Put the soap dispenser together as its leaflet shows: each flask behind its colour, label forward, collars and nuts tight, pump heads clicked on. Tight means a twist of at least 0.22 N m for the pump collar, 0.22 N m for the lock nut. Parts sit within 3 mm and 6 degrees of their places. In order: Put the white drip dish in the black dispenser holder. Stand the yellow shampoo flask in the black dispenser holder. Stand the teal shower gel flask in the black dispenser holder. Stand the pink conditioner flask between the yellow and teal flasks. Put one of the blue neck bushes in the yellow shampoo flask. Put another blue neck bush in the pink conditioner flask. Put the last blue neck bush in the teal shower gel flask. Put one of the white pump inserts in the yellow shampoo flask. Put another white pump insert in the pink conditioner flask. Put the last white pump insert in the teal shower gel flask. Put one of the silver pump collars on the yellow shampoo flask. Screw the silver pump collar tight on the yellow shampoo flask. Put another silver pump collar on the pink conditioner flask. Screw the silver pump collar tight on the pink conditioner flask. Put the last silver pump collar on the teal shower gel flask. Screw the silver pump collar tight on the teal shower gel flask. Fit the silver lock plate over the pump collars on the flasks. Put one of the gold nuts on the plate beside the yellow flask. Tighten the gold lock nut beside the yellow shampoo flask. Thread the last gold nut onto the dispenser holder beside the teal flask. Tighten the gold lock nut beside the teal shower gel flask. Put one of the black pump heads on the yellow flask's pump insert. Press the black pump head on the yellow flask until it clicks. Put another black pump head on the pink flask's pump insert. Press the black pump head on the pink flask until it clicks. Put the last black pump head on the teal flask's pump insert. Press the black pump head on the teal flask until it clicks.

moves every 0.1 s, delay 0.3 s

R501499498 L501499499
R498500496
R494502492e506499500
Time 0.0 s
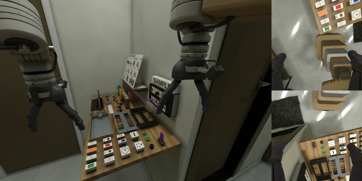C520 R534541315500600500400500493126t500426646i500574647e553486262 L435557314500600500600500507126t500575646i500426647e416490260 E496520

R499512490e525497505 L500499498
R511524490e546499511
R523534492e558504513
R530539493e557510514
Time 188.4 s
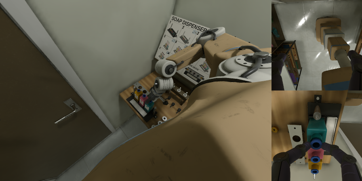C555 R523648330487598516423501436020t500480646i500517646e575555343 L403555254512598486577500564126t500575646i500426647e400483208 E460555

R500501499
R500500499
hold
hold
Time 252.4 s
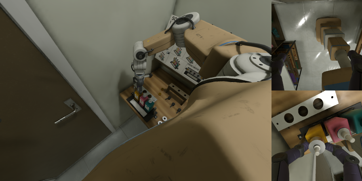C555 R505648353501600501524500403029t500477646i500523647e547546349 L403556254512598486577500564126t500575646i500426647e400483208 E460555

Rt500508498i500488496
Rt500510497i500486495
Rt500511497i500484495
R501500498500513500500t500513496i500481494
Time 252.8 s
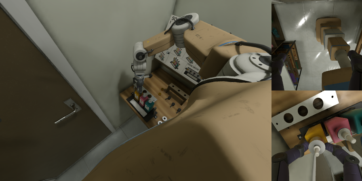C555 R504648353501600501524500403029t500477646i500523647e547546349 L403556254512598486577500564126t500575646i500426647e400483208 E460555

R501500498500537500500t500514495i500481493
R500500499500554500500
R501500499500560500500e500508499
R501500499500560500500
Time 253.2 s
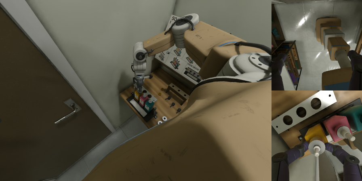C555 R505648353501600500510500400028t500478646i500522646e548547349 L403556254512598486577500564126t500575646i500426647e400483208 E460555

R500500499500560500500
R500500498500559500500
R500500498500560500500
R500499498500560500500e500506499
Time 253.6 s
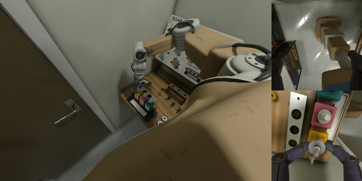C555 R505648353501600499422500437028t500478646i500522646e549551348 L403556254512598486577500564126t500575646i500426647e400483208 E460555

R501500499500560500500
R500500499500546500500
R500499499500524500500
hold
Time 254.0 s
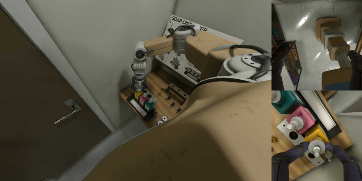C555 R504648353501600499400501510028t500478646i500522646e551553348 L403556254512598486577500564126t500575646i500426647e400483208 E460555

hold
Rt500510497i500485496
R500499498500495500500t500503499i500495499
R500499498500474500500t500499500i500501500
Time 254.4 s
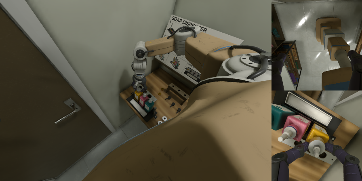C555 R504648353500600499409501540028t500478646i500522646e551555347 L403556254512598486577500564126t500575646i500426647e400483208 E460555

R500499499500452500500t500497500i500503500
R500499499500443501500
R500498499500441501500e494489502
R500497498501441501500
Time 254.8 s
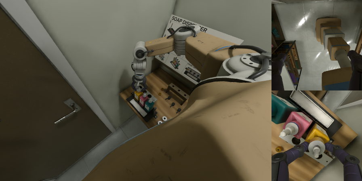C555 R504648353501600498401501516031t500476646i500523647e551554347 L403556254512598486577500564126t500575646i500426647e400483208 E460555

R500497498501441501500t500499500i500501500
R500498499500441500500
R500498499500442500500t500499500
R500497499500442501500
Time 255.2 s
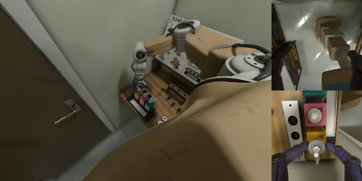C555 R504648353500600500434500425035t500474646i500525646e550550348 L403556254512598486577500564126t500575646i500426647e400483208 E460555

R501498498500445501500
R501498498500466500500
R500498498501487500500
Ri500501500
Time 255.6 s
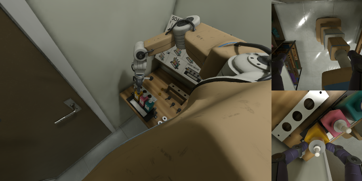C555 R504648353500600499512499401036t500473646i500526646e549547348 L403556254512598486577500564126t500575646i500426647e400483208 E460555

hold
Rt500504500i500495500
Ri500495500
Rt500504500
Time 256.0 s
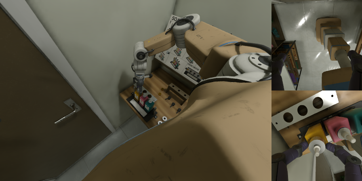C555 R504648353500600500524500403037t500473646i500526646e548547349 L403556254512598486577500564126t500575646i500426647e400483208 E460555

Rt500499500i500499500
Rt500504499i500493498
Rt500509497i500486495
R501499499500504500500t500513496i500482494e496498500
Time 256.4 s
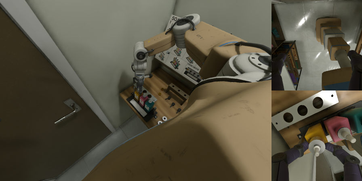C555 R504648353500600500523500403031t500476646i500524647e548547349 L403556254512598486577500564126t500575646i500426647e400483208 E460555

R501499499500525500500
R501498499500547500500i500483494
R501498498500557500500
R501499498500559500500
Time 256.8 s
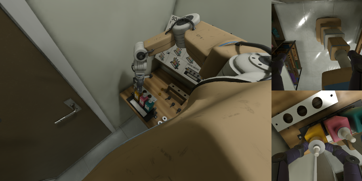C555 R504648353500600500516500401028t500478645i500522646e548547349 L403556254512598486577500564126t500575646i500426647e400483208 E460555

R501499498500559500500e500507499
R500499499500559500500
R500498499500558500500
R500498498500559500500
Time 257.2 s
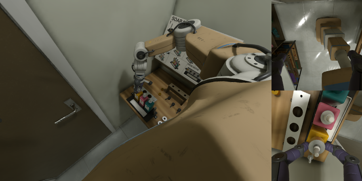C555 R505648353500600500436500423028t500478645i500522646e550550348 L403556254512598486577500564126t500575646i500426647e400483208 E460555

R500499498500560500500
R500499498500555500500e499505499
R500498499500535500500
R500498499500512500500
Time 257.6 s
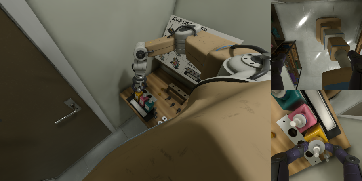C555 R505648353500600500401500511028t500478645i500522646e552554347 L403556254512598486577500564126t500575646i500426647e400483208 E460555

hold
hold
R500498498501499501500t500509497i500487496
R500498498501494501500t500503499i500496499
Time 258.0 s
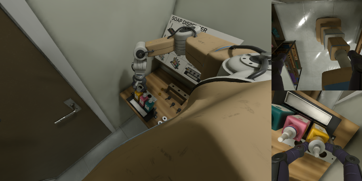C555 R505648353500600500409500542028t500478645i500522646e552554347 L403556254512598486577500564126t500575646i500426647e400483208 E460555

R500498498500474500500t500499500i500501500
R500498499500453500500t500497500i500503500
R500498499500442500500
R500498498500441500500
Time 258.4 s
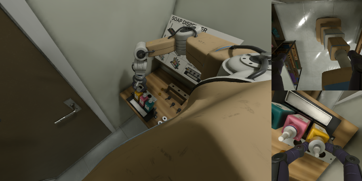C555 R505648353500600500406499534029t500477646i500523646e552554347 L403556254512598486577500564126t500575646i500426647e400483208 E460555

R500498498500441500500e493490502
R500498498500441500500
R500498498500442500500
R500498498500440500500t500499500i500501500
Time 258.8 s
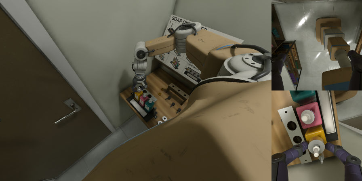C555 R505648353500600500419500442034t500474646i500525646e551551348 L403556254512598486577500564126t500575646i500426647e400483208 E460555

R500498498500440500500
R500498498500445500500e491490501
R500498499500467500500
R500498499500487500500
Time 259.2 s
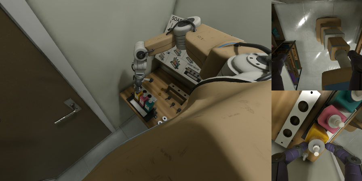C555 R505648352500600499495499400036t500474646i500526646e549548348 L403556254512598486577500564126t500575646i500426647e400483208 E460555

hold
hold
R502499499t500504500i500496500
hold
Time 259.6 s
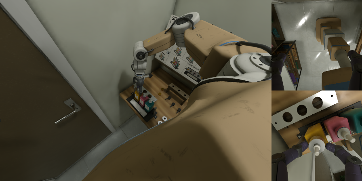C555 R504648352500600499525499403036t500473646i500526646e548546349 L403556254512598486577500564126t500575646i500426647e400483208 E460555

R501498499i500496500
R501498499501504500500t500499500i500499500
R501498499501525500500t500504499i500494498
R500499498500547500500t500509497i500487496
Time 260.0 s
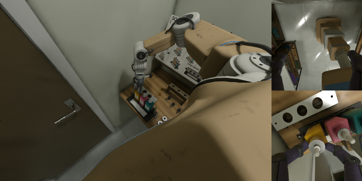C555 R505648352500600499524499403031t500476646i500524646e548546349 L403556254512598486577500564126t500575646i500426647e400483208 E460555

R500499498500558500500t500513496i500482494
R500499499501559499500i500484495
R500499499501560499500i500484495
R500498499500559500500i500484495e500506499
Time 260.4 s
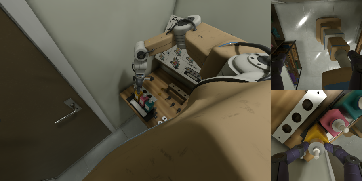C555 R505648352500600500467500406028t500478645i500522646e550548348 L403556254512598486577500564126t500575646i500426647e400483208 E460555

R500499498500560500500
R501499498500559500500
R501499499501560500500
R501499499501556500500
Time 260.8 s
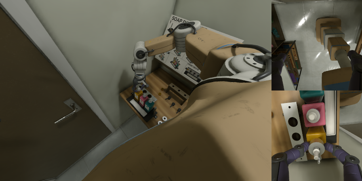C555 R505648353501600500406500467027t500478645i500522646e551552348 L403556254512598486577500564126t500575646i500426647e400483208 E460555

R500499499500535500500
R500499499500512500500
Rt500509497i500486496
Rt500506499i500492498
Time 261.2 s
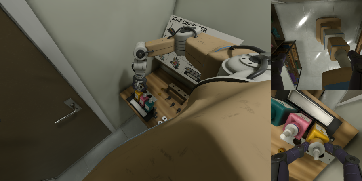C555 R505648353500600500408500540027t500478645i500522646e552555347 L403556254512598486577500564126t500575646i500426647e400483208 E460555

Rt500503499i500495499
R500498498500499500500t500501500i500498500
R500499498500494500500t500499500i500501500e496495501
R500499499500474500500t500498500i500503500
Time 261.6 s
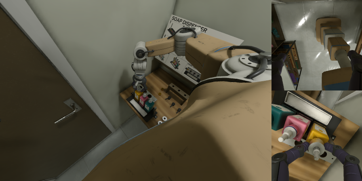C555 R505648353501600500409500542028t500477646i500522646e552555347 L403556254512598486577500564126t500575646i500426647e400483208 E460555

R500498499500453500500
R501498498500443500500
R500498498500441501500
R501499499500440500500
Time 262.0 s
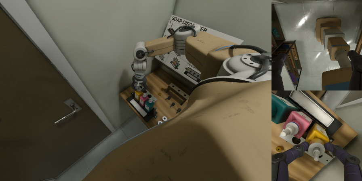C555 R505648353501600500401501516032t500475646i500524646e551554347 L403556254512598486577500564126t500575646i500426647e400483208 E460555

R500498499500440500500t500499500i500501500e492490502
R500498498500441500500
R500498498500440500500
R500498498500441500500t500499500
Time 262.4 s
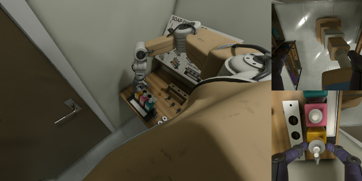C555 R505648353500600500425500434034t500475646i500525646e551551348 L403556254512598486577500564126t500575646i500426647e400483208 E460555

R500498499500445500500i500501500
R500498499500466500500
hold
hold
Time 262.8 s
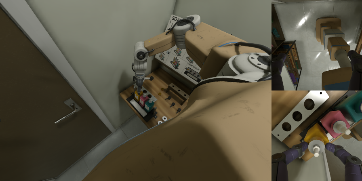C555 R505648352500600500504500400036t500473646i500526646e549547348 L403556254512598486577500564126t500575646i500426647e400483208 E460555

hold
Rt500504500i500496500
hold
Rt500504500i500496500
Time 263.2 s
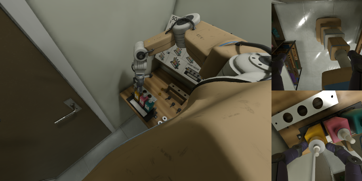C555 R505648352500600500524500403037t500473646i500527646e548546349 L403556254512598486577500564126t500575646i500426647e400483208 E460555

Rt500499500i500499500
Rt500504499i500494499
Rt500509497i500487496
Rt500513496i500482494
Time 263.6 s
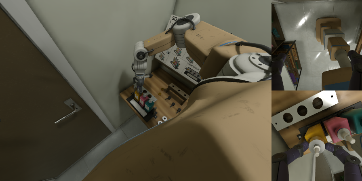C555 R505648352500600500524500403032t500476646i500524646e548546349 L403556254512598486577500564126t500575646i500426647e400483208 E460555

hold
R500499499500513500500t500512496
R500499499500537500500e501504499
R501499499501553500500i500483494
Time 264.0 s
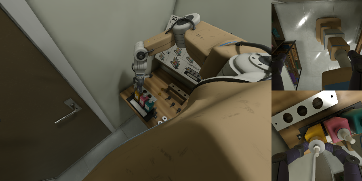C555 R505648352500600500524500403029t500477646i500522646e548546349 L403556254512598486577500564126t500575646i500426647e400483208 E460555

R501499498501558500500
R500499498500559500500
R500499499500559500500e499506499
R501499499500559500500
